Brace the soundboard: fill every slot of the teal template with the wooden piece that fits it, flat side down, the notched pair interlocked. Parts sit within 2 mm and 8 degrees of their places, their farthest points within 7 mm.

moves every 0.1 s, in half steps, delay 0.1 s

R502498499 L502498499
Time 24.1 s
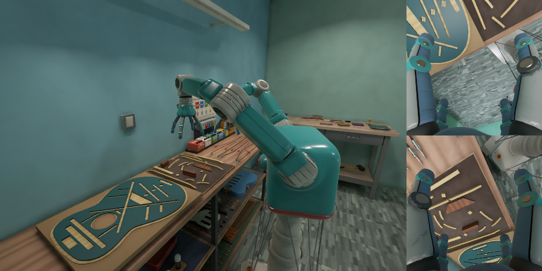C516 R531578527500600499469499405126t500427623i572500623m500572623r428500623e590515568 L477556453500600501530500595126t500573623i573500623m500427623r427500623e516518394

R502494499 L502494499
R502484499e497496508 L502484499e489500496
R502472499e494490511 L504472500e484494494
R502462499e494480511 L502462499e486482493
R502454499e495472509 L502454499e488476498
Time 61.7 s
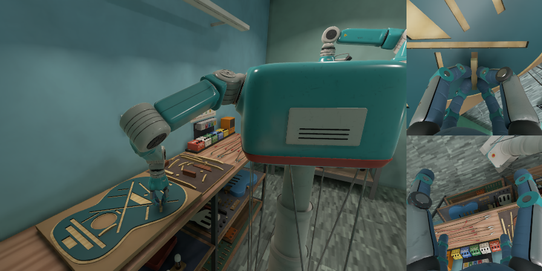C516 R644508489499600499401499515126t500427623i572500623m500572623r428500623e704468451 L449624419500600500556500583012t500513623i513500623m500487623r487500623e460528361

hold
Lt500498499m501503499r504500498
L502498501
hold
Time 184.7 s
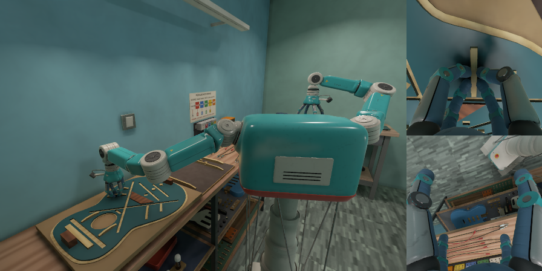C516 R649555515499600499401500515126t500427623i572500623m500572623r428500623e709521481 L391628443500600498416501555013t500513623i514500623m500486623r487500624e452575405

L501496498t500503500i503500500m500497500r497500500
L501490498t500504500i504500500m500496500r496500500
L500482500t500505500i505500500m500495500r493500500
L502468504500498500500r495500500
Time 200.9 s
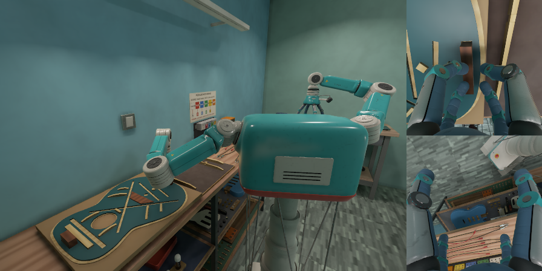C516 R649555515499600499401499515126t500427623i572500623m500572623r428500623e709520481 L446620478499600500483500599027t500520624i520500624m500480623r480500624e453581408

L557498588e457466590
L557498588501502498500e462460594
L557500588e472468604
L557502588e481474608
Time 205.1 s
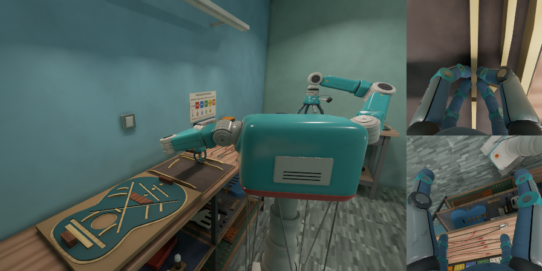C516 R649555515499600499401500515126t500427623i572500623m500572623r428500623e709521481 L489632545500600500488500599013t500513623i513500624m500486623r487500624e452581482

L480450473500508500500
L464442451500512500500
L452444434500514500500
L450460430500512500500
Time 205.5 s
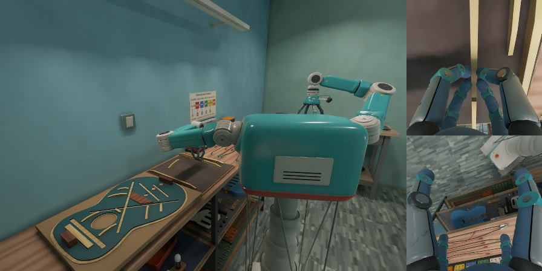C516 R649555516499600499401499515126t500427623i572500623m500572623r428500623e709521481 L484623539500600500494500600013t500513623i513500624m500486623r487500624e447573476

L455480434500510500500e474418428
L457490438500512500500e483452430
L455494434500512500500e488512419
L448498426498512499500e491538406
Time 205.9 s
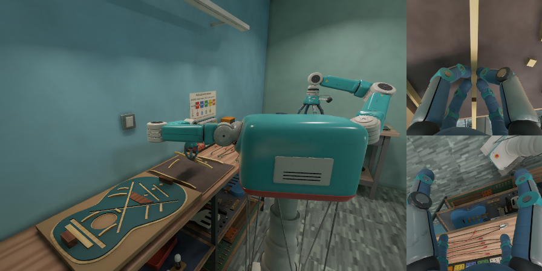C516 R649555515499600499401499515126t500427623i572500623m500572623r428500623e709521481 L474618525500600501503499600013t500513623i513500624m500486623r487500624e441558460

L440498420500512500500e498540399
L438498416499514502500
L438496413499514502500
L436496412499514502500
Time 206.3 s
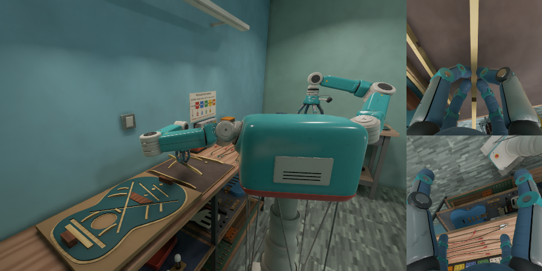C516 R649555515499600499401500515126t500427623i572500623m500572623r428500623e709520481 L462618508501600501513499599013t500513623i513500624m500486623r487500624e440566438

L436498412499514502500
L438498413500514500500
L436498412500514500500
L438498413499514502500
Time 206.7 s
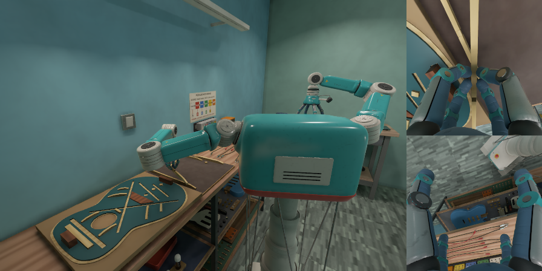C516 R649555515499600499401500515126t500427623i572500623m500572623r428500623e709521481 L448618489500600501523499597013t500513623i513500624m500486623r487500624e446571416

L438500416499514502500e539518434
L438502416500516500500e542524441
L438506413500516500500e539508444
L437506410499514502500e539518454
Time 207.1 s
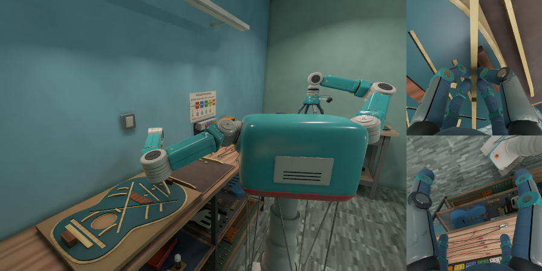C516 R649555515499600499401500515126t500427623i572500623m500572623r428500623e709520481 L434618470500600501533499594013t500513623i513500624m500486623r487500624e454573400

L438506413499514502500e535518464
L438510413498516499500e528506469
L438508416500516500500e522502477
L439508414500514500500e518512486
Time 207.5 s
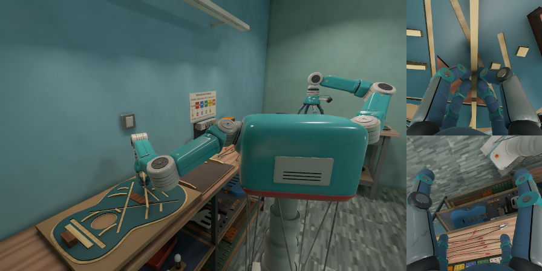C516 R649555515499600499401500515126t500427623i572500623m500572623r428500623e709521481 L421620451500600500543500590013t500513623i513500624m500486623r487500624e462576392

L448506426499514502500e512508491
L457506440499514502500e506496492
L473502462500512500500e501492496
L486500482r504500498e500500500
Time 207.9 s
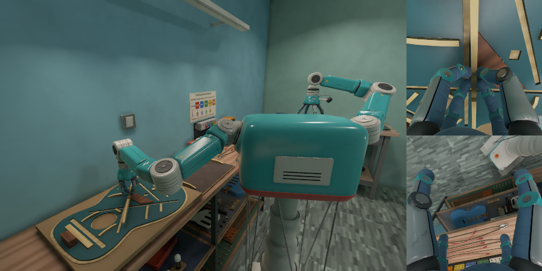C516 R649555515499600499401500515126t500427623i572500623m500572623r428500623e709520481 L409622434500600500552500585013t500513623i513500624m500486623r487500624e465576389

L495498494499502502500
L498498499499502502500
L500498500
hold
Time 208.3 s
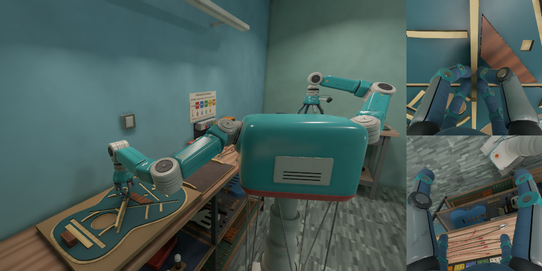C516 R649555515499600499401500515126t500427623i572500623m500572623r428500623e709520481 L407622432500600500555500583013t500513623i513500624m500486623r487500623e465576389

hold
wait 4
L502506501
L502512501
L500514500498500499500
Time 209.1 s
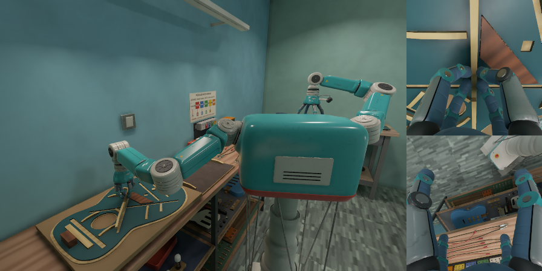C516 R649555515499600499401499515126t500427623i572500623m500572623r428500623e709520481 L407623432500600500556500583013t500513623i513500624m500486623r487500623e465576389

L501512498
L500508500
L500504500
hold
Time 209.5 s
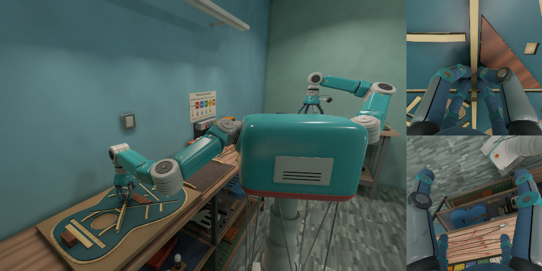C516 R649555515499600499401499515126t500427623i572500623m500572623r428500623e709521481 L407626432500600499556501583013t500513623i513500624m500486623r487500623e465578389

L500500500
L499500502
hold
L500500503502500501500
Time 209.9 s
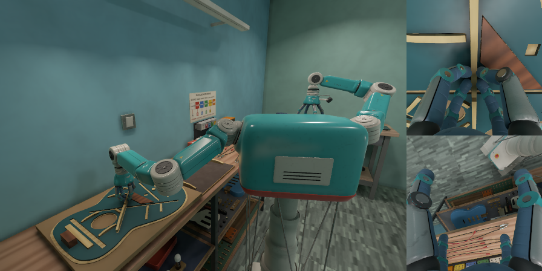C516 R649555515499600499401499515126t500427623i572500623m500572623r428500623e709520481 L407626432500600499555501583013t500513623i513500623m500486623r487500623e465578389

L502502501504500501500
L500502500
L498502499
hold
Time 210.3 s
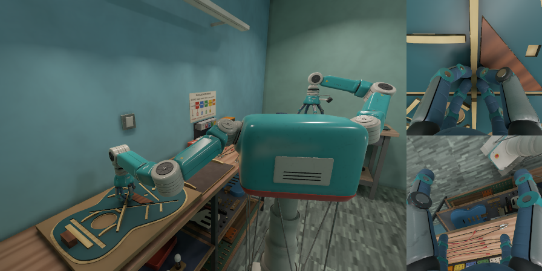C516 R649555515499600499401499515126t500427623i572500623m500572623r428500623e709520481 L407627432500600501555499583013t500512623i513500623m500486623r487500623e466578389

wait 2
L500496500t500499499i498500499m500502499r502500499
Lt500499500i499500500m500501500r501500500
Lt500501500i502500500m500498500r498500500
L500496500t500503500i503500500m500497500r497500500
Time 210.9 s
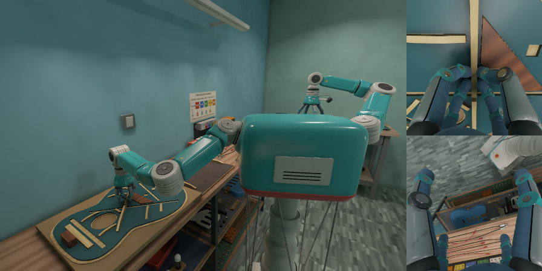C516 R649555515499600499401499515126t500427623i572500623m500572623r428500623e709520481 L407627432500600501555499583014t500513623i514500624m500486623r486500624e466578389

L500490500t500504500i504500500m500496500r496500500
L500484500t500504500i504500500m500496500r496500500
L500474500t500503500m500498500
L497468500
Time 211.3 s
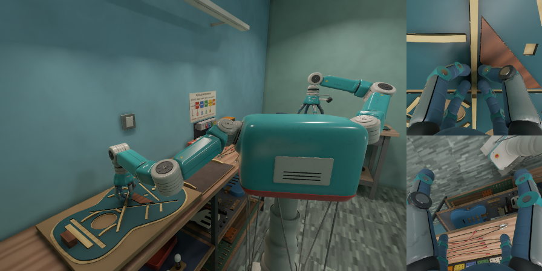C516 R649555515499600499401500515126t500427623i572500623m500572623r428500623e709520481 L407625432500600501556499583022t500517623i517500624m500482623r483500624e465578389

L490476507
L476490515
L460498527
L448500536
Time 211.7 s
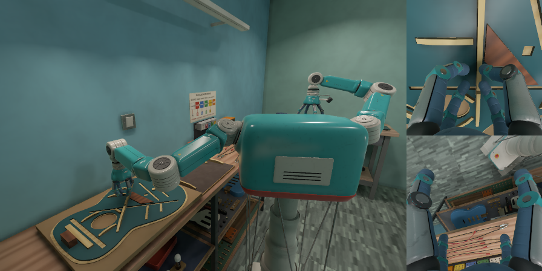C516 R649555515499600499401499515126t500427623i572500623m500572623r428500623e709520481 L404621435500600501555499583023t500518623i518500624m500482623r482500624e463575391

L446506535
L453512530e466504549
L470510520499500502500e479508534
L486506509
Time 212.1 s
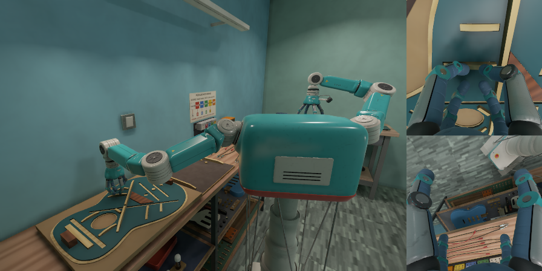C516 R649555515499600499401499515126t500427623i572500623m500572623r428500623e709521481 L393623442500600501555499583023t500518623i519500624m500482623r482500624e454574401

L495500504
L499498502500500500500
hold
hold
